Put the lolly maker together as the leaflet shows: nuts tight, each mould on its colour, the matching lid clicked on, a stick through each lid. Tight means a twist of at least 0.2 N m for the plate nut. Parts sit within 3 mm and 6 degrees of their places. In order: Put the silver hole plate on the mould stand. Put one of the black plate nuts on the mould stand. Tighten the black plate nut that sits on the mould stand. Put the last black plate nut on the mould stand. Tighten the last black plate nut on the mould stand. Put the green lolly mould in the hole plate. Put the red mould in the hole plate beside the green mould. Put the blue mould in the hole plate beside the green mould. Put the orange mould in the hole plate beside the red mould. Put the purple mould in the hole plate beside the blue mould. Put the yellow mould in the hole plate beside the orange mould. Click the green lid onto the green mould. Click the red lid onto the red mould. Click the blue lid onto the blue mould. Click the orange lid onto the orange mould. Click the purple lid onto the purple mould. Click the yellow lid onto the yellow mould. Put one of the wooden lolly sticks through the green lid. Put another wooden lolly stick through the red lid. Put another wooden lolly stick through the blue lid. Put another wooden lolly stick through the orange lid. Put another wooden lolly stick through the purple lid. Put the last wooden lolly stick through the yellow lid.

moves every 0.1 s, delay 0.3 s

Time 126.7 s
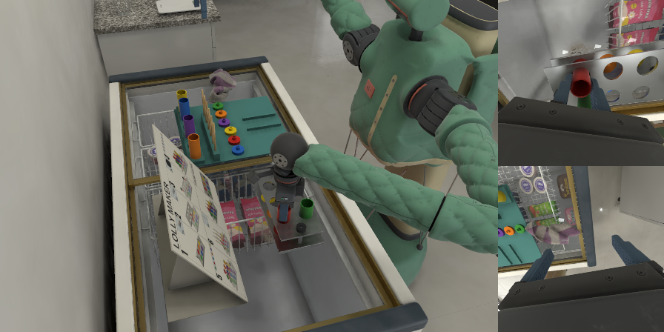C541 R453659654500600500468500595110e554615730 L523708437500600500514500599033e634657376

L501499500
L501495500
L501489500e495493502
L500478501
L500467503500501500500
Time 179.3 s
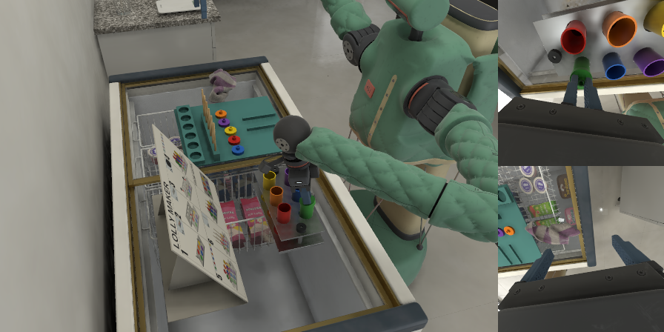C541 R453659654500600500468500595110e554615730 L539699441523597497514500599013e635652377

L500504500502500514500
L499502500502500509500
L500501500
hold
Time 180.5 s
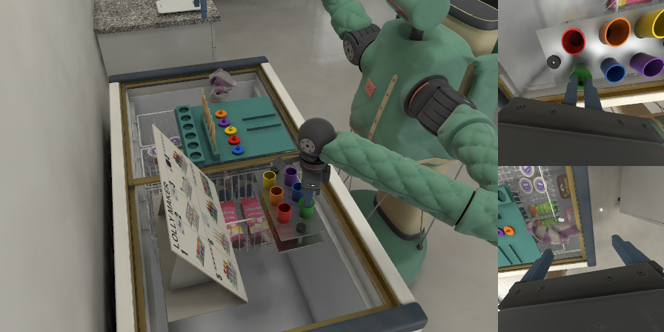C541 R453659654500600500468500595110e554615730 L539701441500600500514500599013e646657376

L502501500
hold
L502501500
hold
hold
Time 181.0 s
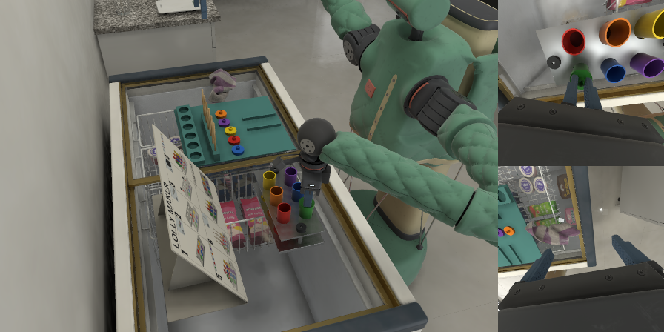C541 R453659654500600500468500595110e553615730 L539701441500600500514500599013e646657376

L501501500500500500515
hold
hold
hold
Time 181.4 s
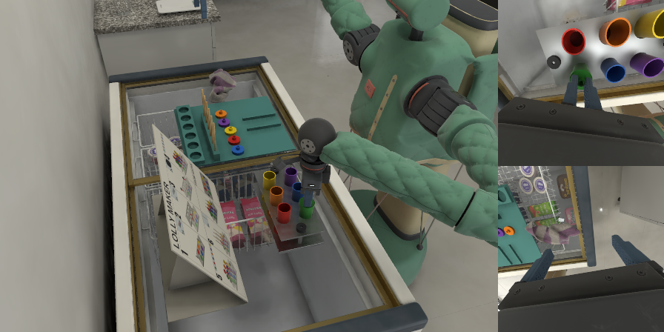C541 R453659654500600500468500595110e554615730 L539701441500600500514500599013e646657376

L501499499
L502494499
L501487501
L496477509500502500500
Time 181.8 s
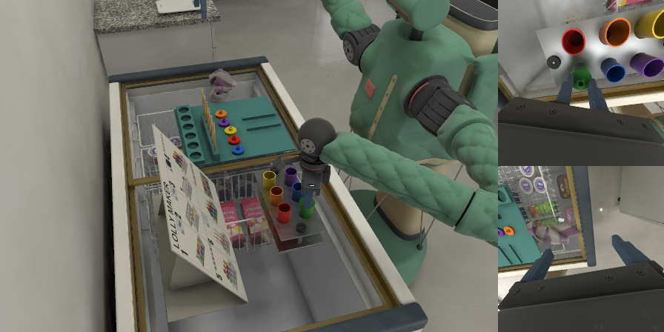C541 R453659654500600500468500595110e554615730 L539701441500600500514500599028e646657376

L490472519500504500500e474480505
L482477533500506500500e461476507
L476486544500507500500e450475510
L473496548500506500500e443479513
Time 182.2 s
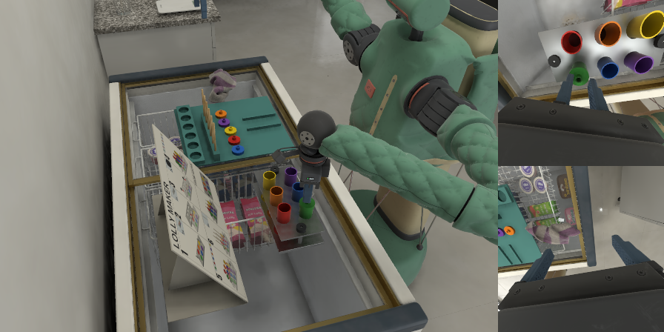C541 R453658653500600500468500595110e554615730 L538695443500600500516500599028e645655376

L473501549500505500500e443481515
L473505549500504500500e442482518
L473506549500503500500e442485520
L474507549500503501500e443489522
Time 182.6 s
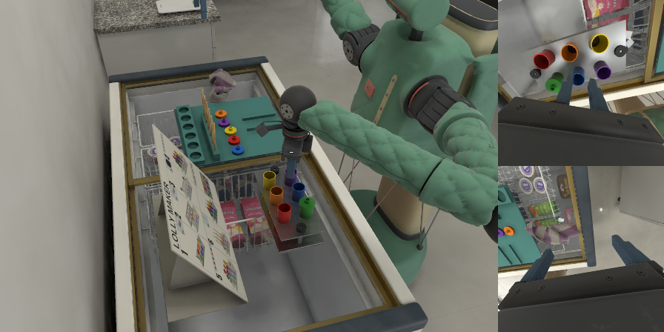C541 R453659654500600500468500595110e554615730 L526691464500600500525500597028e621643382

L473508550501504501500e442491525
L473508549501504501500e444493527
L473508549501503500500e445494529
L473509549500503500500e444496533
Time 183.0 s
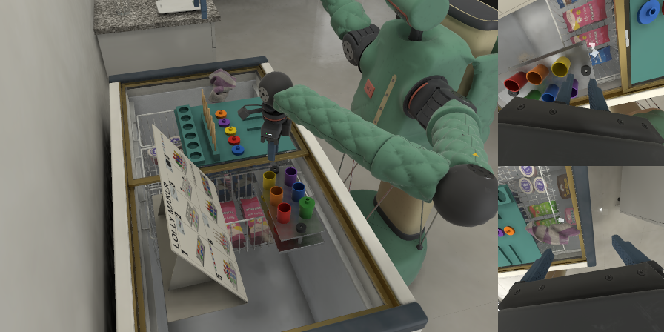C541 R453659654500600500468500595110e554615730 L514694485500600499530500595028e598637391

L473508548500504501500e447497534
L473508547501504501500e451498535
L474510547501504501500
L474514547500505500500
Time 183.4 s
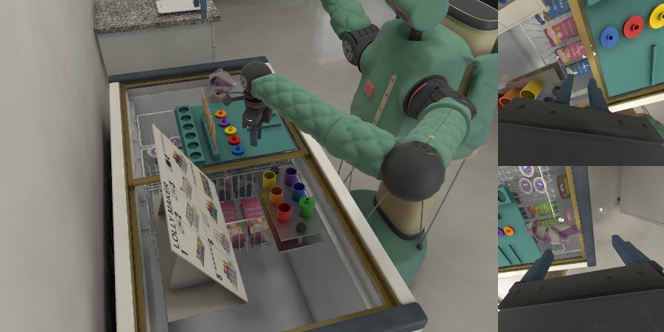C541 R453659654500600500468500595110e554615730 L503698506500600499535501594028e577634404

L475517545500506500500e454509538
L481521535501504501500e464511531
L487522524501503501500
L495517511
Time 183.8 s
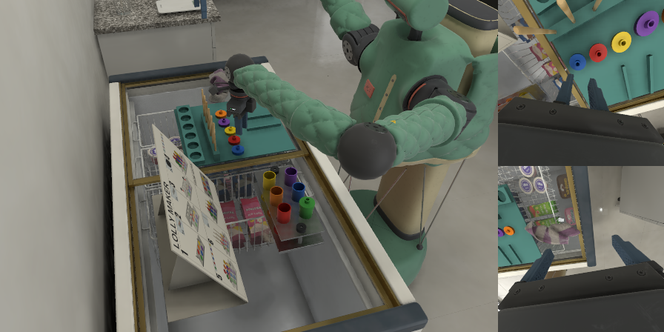C541 R453659654500600500468500595110e554615730 L491704525501600499541500591028e558635419

L499511504
L501505500
hold
hold
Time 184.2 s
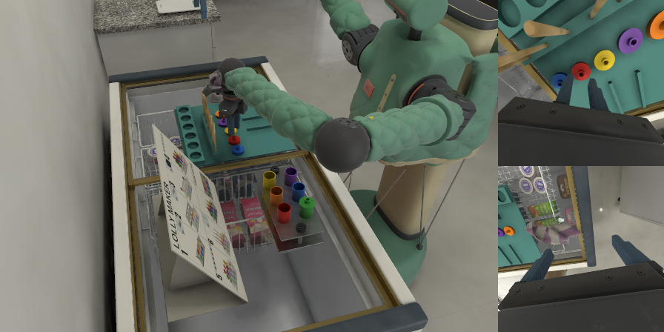C541 R453659654500600500468500595110e554615730 L488712532501600500544500590028e552638424

hold
hold
hold
hold
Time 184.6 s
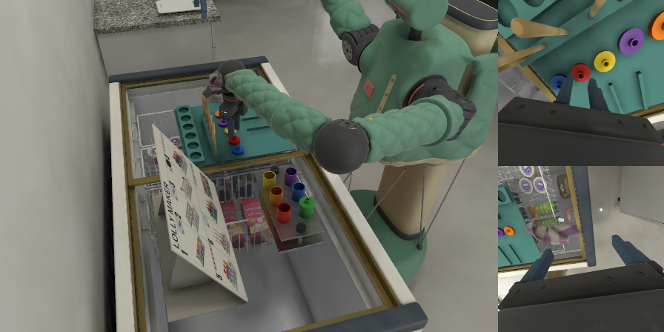C541 R453659654500600500468500595110e554615730 L488712532500600500544500590028e552639424

L502498499
hold
L501498499
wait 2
L501507499
L501515499
L502518500
L501515500
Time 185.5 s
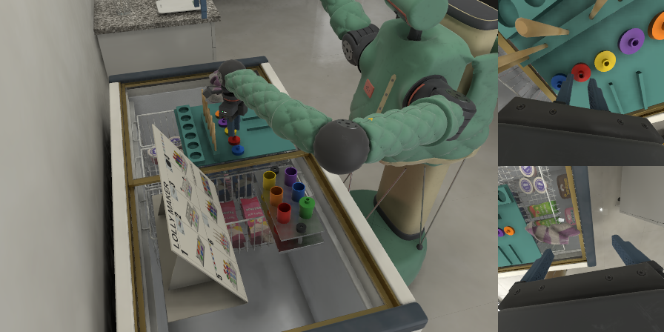C541 R453659654500600500468500595110e554615730 L488712532500600500544500590028e552639424

L501508500
hold
hold
hold
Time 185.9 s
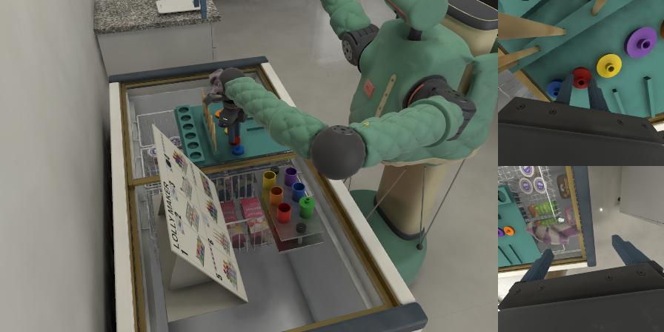C541 R453659654500600500468500595110e554615730 L488720532500600500544500590028e550643424

L501499499500500500472
hold
hold
hold
L501498499
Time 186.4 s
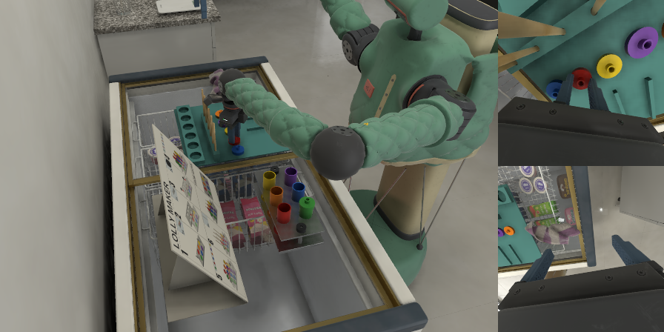C541 R453659654500600500468500595110e554615730 L488720532500600500544500590014e550643424

L501493499e499497502
L502485499
L503472497500499500500
L504462492500498499500
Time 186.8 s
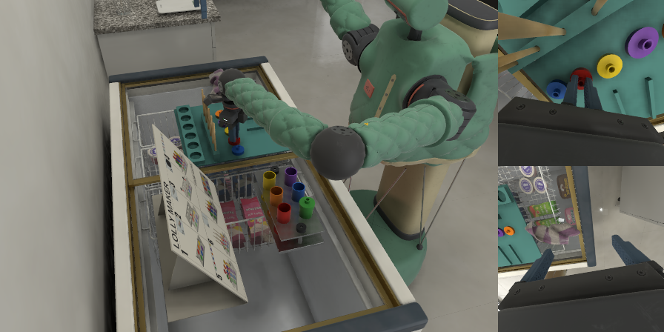C541 R453659654500600500468500595110e554615730 L488719532500600500544500590013e551642424

L509459478499496496500e515484491
L514465465499494494500e521487484
L517473454499493495500e527494476
L518481449499494495500e530500472
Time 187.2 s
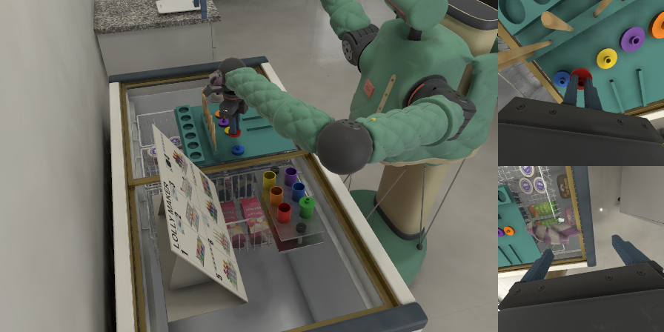C541 R453659654500600500468500595110e554615730 L489708530501600500542499591013e553638423

L519485445499495496500e534502471
L520487446499496496500e534503473
L520487446498497497500e534504474
L519488447498497497500e534505475
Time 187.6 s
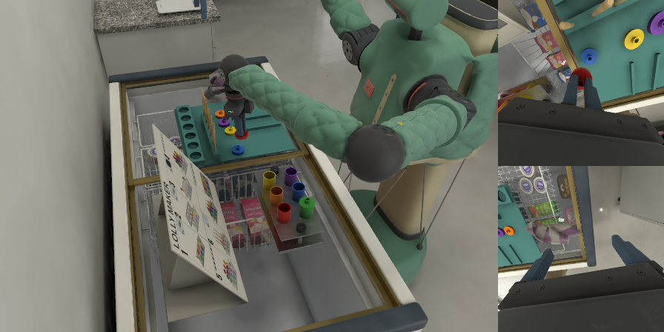C541 R453659653500600500468500595110e554615730 L496697507509600499533497595013e570633409

L519488445499496497500e535507476
L519488445499496497500e535507478
L519489446499497497500e534508480
L520490445499497497500e534508482
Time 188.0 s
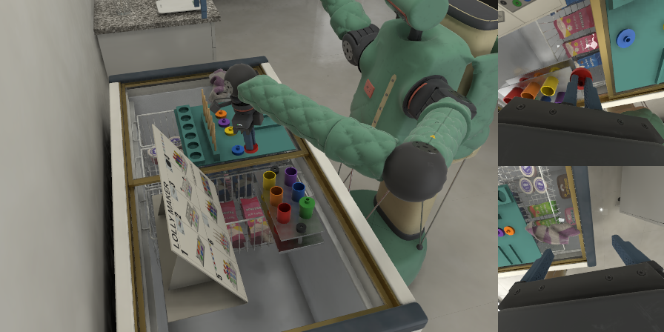C541 R453659654500600500468500595110e554615730 L503693488513599498528498596013e582634400

L520491446498496496500e532508484
L520492445498495496500e531508486
L520497445498495495500e529510487
L519504447498495495500e526512488
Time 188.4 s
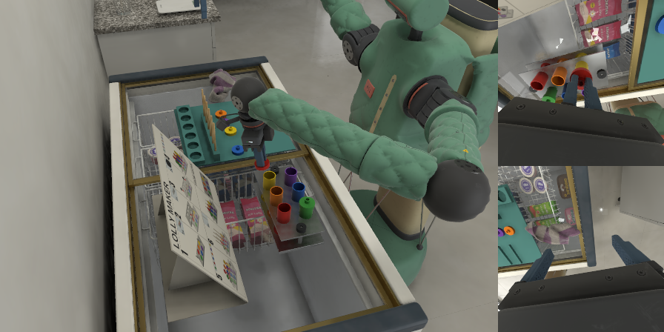C541 R453659654500600500468500595110e554615730 L511688463518598498523498597013e603638389

L515512459498495496500
L511518471498496497500
L506517484
L503512494
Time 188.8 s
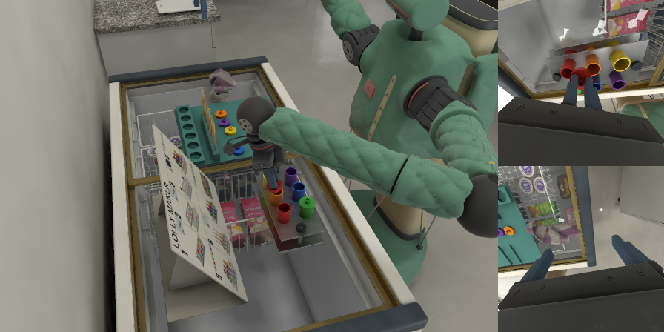C541 R453658654500600500468500595110e554615730 L517689443524597497516499599013e614641384

L501505499
hold
hold
hold
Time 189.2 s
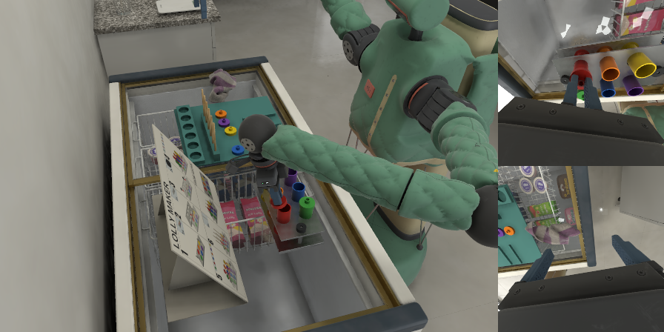C541 R453659654500600500468500595110e554615730 L519695438526596497514500599013e618645382

L503503499
L505506499
L507506499
L507504499
L507502499
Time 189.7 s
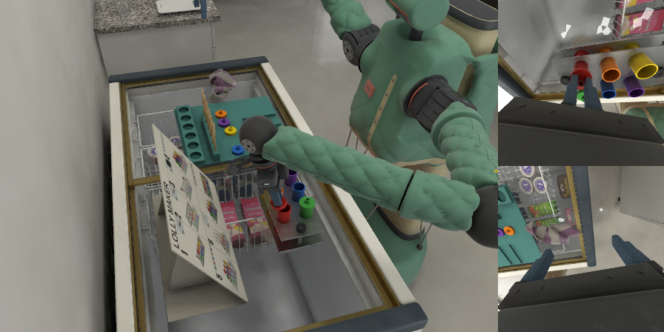C541 R453659654500600500468500595110e554615730 L520697438526597497513500599013e618646381

L507500500
L506499500
L505500499500500501500
L505501499500500503500
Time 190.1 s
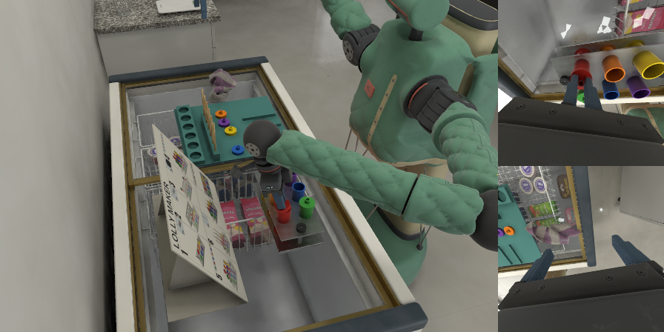C541 R453659654500600500468500595110e554615730 L522698437526597497514500599013e620647381

L504501499501500506500e509501498
L503501499502500510500
L503501499502500513500
L501503499502500514500
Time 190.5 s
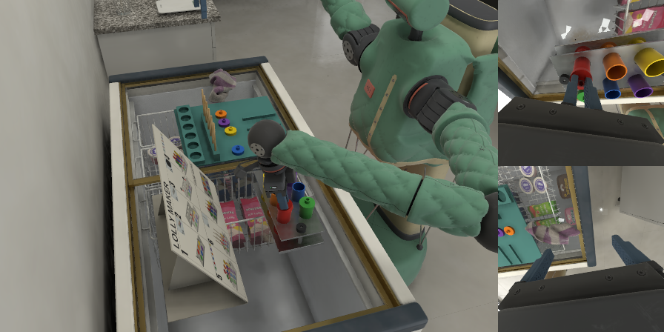C541 R453659654500600500468500595110e554615730 L524699437522598497514500599013e624648380

L499504500502500514500
L499503500501500509500
hold
hold
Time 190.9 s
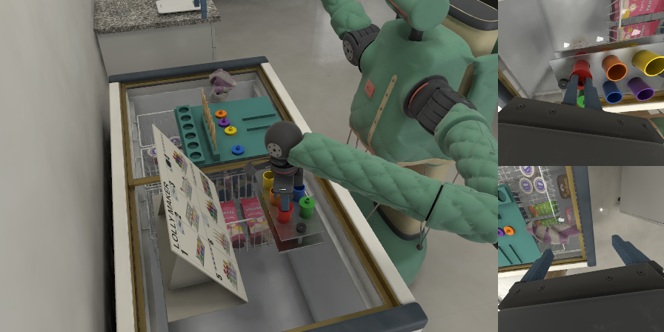C541 R453658654500600500468500595110e554615730 L524700437503600500514500599013e633652377

L501503500
L501506500
L501509500
L501510500
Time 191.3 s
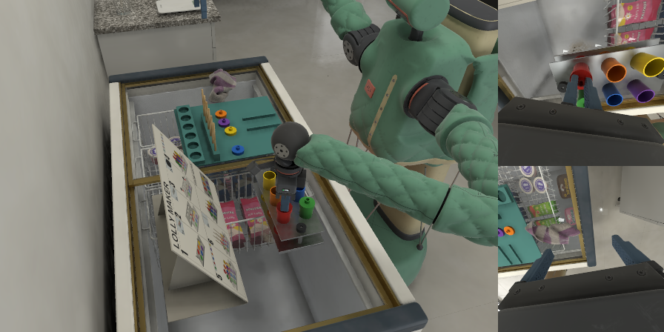C541 R453659654500600500468500595110e554615730 L523701437500600500513500599013e635653377

hold
L501508499
L501504499
L502501499
L502500500
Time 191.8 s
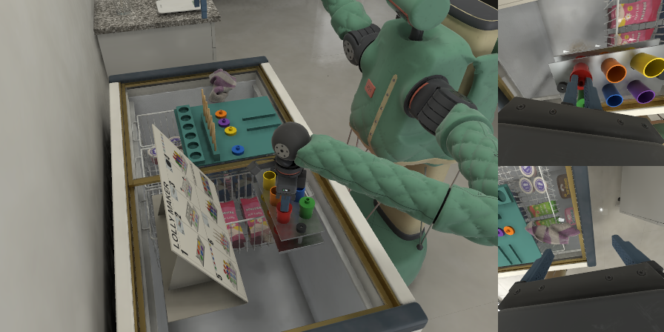C541 R453659654500600500468500595110e553615730 L523701437499600500513501599013e634653377

hold
hold
hold
L501501500500500500515
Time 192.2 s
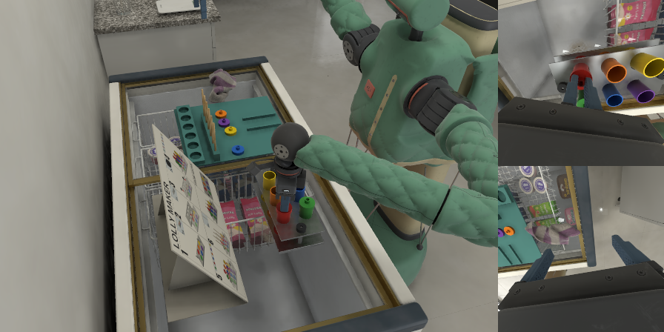C541 R453659654500600500468500595110e554615730 L523701437500600500513500599013e635653377

hold
hold
hold
L501499500
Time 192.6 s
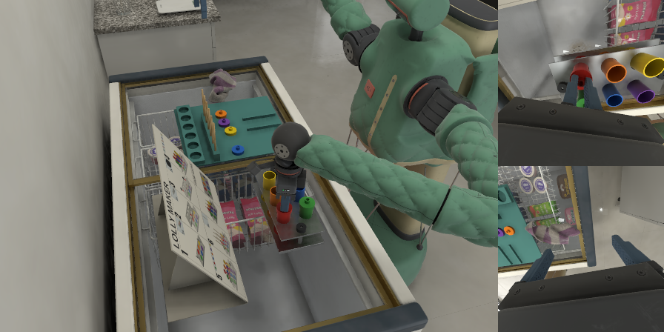C541 R453659654500600500468500595110e554615730 L523701437499600500513500599020e635653377

L501494500
L501488501
L498478508e488488504
L494472518e480483506
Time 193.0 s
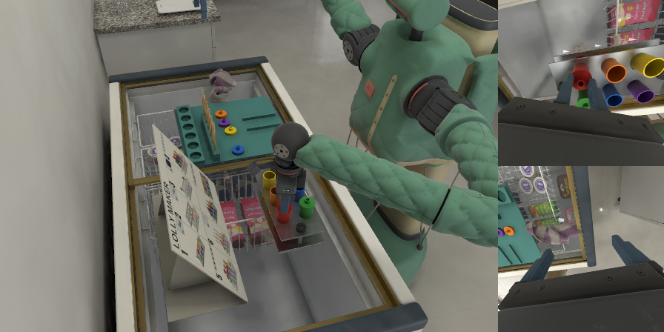C541 R453659654500600500468500595110e554615730 L523700437500600500513500599028e635653377

L488474532e469479509
L483483544e458480512
L480492551e452480515
L480498553e450483517
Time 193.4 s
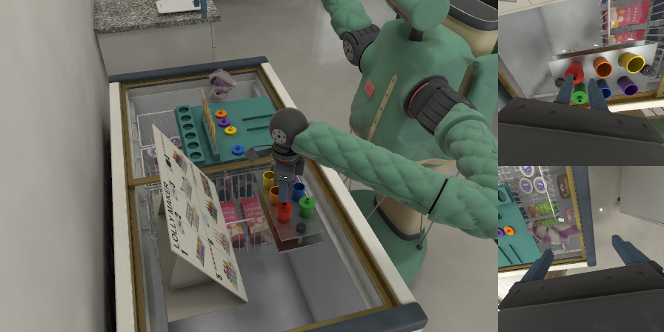C541 R453658654500600500468500595110e554615730 L522692442500600500513500599028e632649378

L480502552e450486518
L480503553e449488520
L481505550e451491521
L481508550e451491524
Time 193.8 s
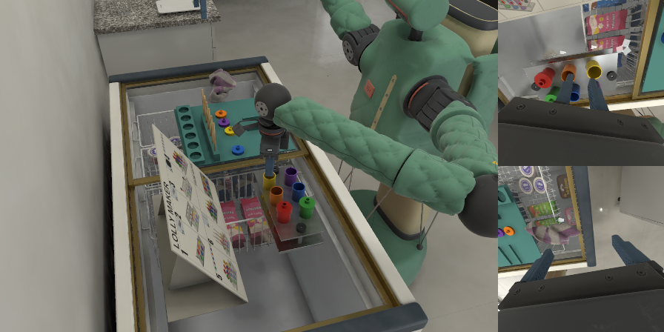C541 R453659654500600500468500595110e554615730 L512690466500600499513501599028e609639386

L481510550e451493526
L481512551e450495528
L481514549e451499529
L481517549e451501531
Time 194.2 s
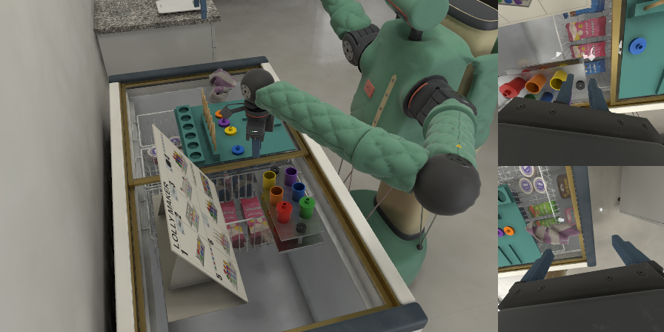C541 R453659654500600500468500595110e554615730 L505693485500600500513500599028e595636393

L482520547e454504531
L484523543e457507530
L488525533e465510524
L493524521e475512516
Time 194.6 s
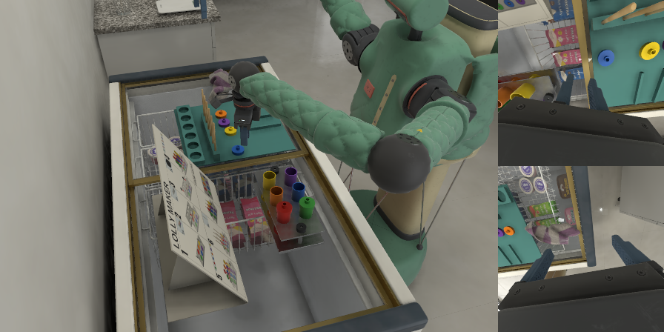C541 R453659654500600500468500595110e554615730 L495701508500600499513501599028e572633408

L498518510e485512509
L500511504e491509505
L501504501
L501500500
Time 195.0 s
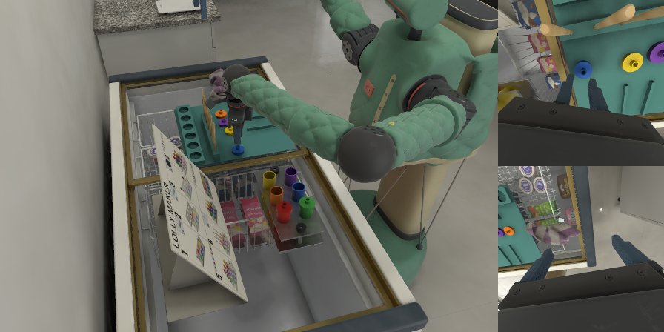C541 R453659654500600500468500595110e554615730 L491711519500600500513500599028e562637415

hold
hold
L501507500
L501515500
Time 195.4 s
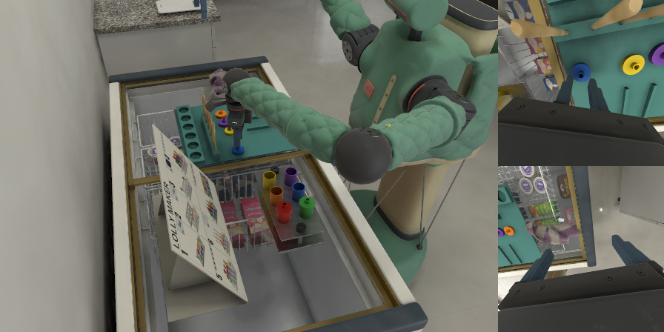C541 R453659654500600500468500595110e554615730 L491712519500600500514500599028e561637415

L501518499
L501515499
L501508499
hold
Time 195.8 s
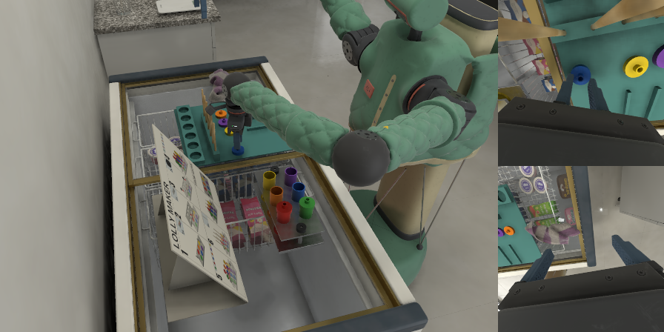C541 R453659654500600500468500595110e554615730 L491716519500600500514500599028e560639415

hold
L502499500500500500472
hold
hold
hold
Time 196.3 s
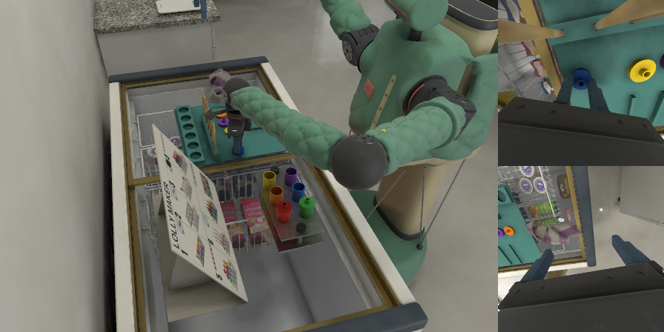C541 R453659654500600500468500595110e554615730 L491720519500600500513500599028e560641415

L501496499
L501491499
L503482495e503493499
L508472488e511489494
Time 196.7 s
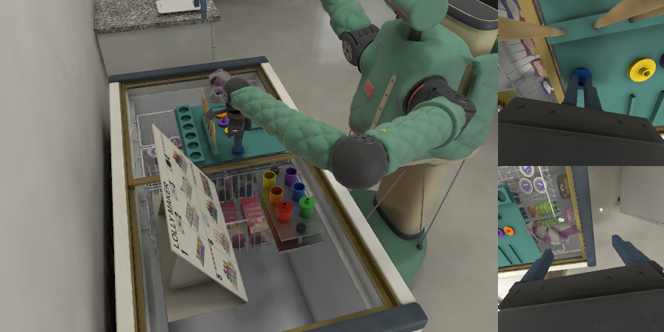C541 R453659654500600500468500595110e554615730 L491720519500600500513500599012e560641415

L515467478500500499500e520489487
L522468468500500496500e527492481
L526470461500500494500e530496478
L528474458499500494500e533496477
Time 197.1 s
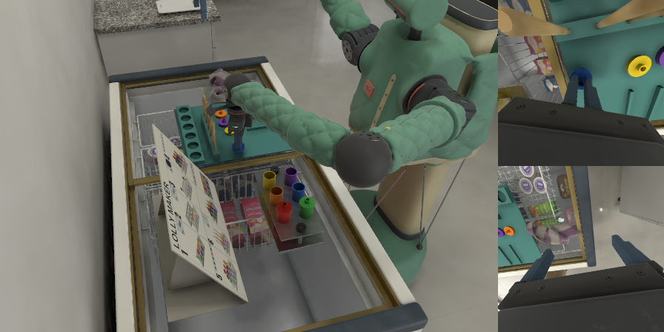C541 R453659654500600500468500595110e554615730 L493712516500600500514500599012e566637412

L529477457499500494500e534499477
L529478457499500493500e533501479
L530479456499500493500e534502480
L530480456499500494500e535502481
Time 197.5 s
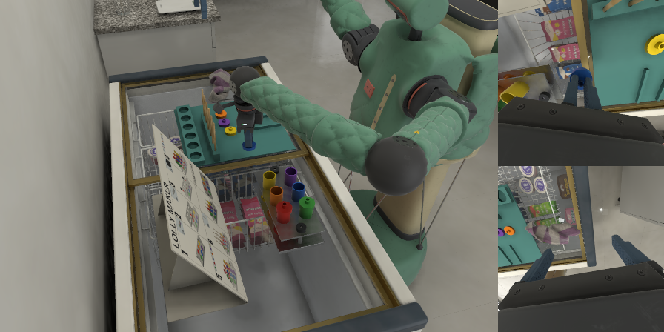C541 R453659653500600500468500595110e554615730 L503700500506600499514500599012e581634401

L531482455499500494500e536505481
L530485454499500494500e535506483
L530491455499500493500e533509484
L530496455498500493500e532512485
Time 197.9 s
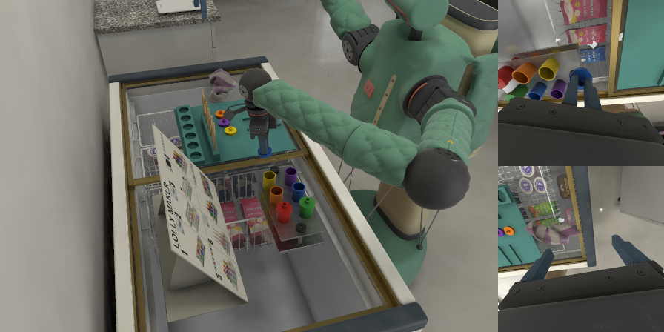C541 R453659654500600500468500595110e554615730 L513693484514599499514500599012e593635394

L526504461499500494500e527514487
L519513471e520514490
L512517483
L506514492
